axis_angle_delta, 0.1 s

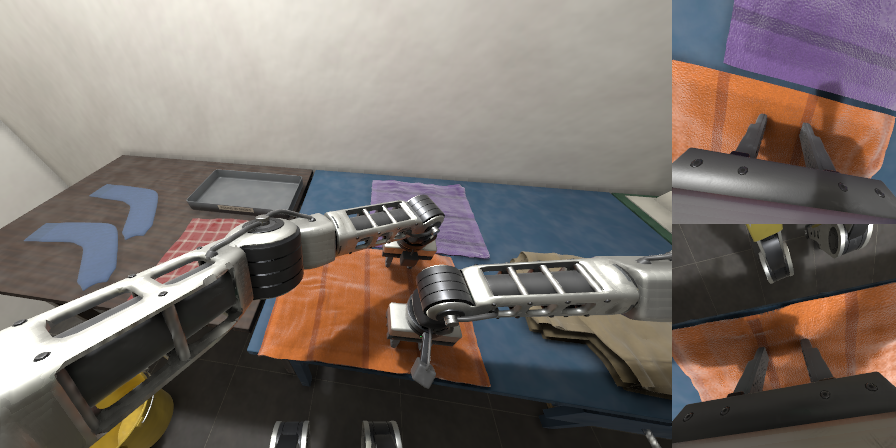R 272 -146 796, 0 0 -100, 11 99 0, 45. L 464 -166 797, 17 -2 -99, -11 -99 0, 45. Base. Head 0 45. Camera 121 0 1289, 71 0 -71, 0 -100 0

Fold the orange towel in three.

right position: 0.0 0.0 -0.3; rotation: 0.15 0.98 -0.16 0.1
left position: 0.0 0.0 -0.2; rotation: -0.26 -0.94 0.20 0.2
base: 0.0 0.0 0.0
head: 0.0 -0.1
